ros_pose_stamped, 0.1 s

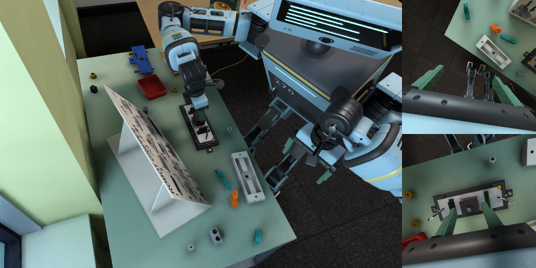R 405 -194 87, -19 7 -98, 35 94 0, 55. L 380 206 227, 0 0 -100, 0 -100 0, 110. Base. Camera 888 267 874, -43 -39 -81, -75 65 9
right_pose: {position: {x: 0.4049, y: -0.1937, z: 0.0874}, orientation: {x: -0.178, y: -0.979, z: -0.017, w: 0.101}}
right_gripper: {position: 0.0553}
left_pose: {position: {x: 0.3800, y: 0.2061, z: 0.2270}, orientation: {x: 1.000, y: 0.001, z: 0.000, w: 0.000}}
left_gripper: {position: 0.1100}
base: {forward: 0.0000, left: 0.0000, turn_left: 0.000}

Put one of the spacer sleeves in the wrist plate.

right_pose: {position: {x: 0.3985, y: -0.1989, z: 0.1235}, orientation: {x: -0.165, y: -0.983, z: -0.015, w: 0.082}}
base: {forward: -0.0001, left: 0.0000, turn_left: 0.000}
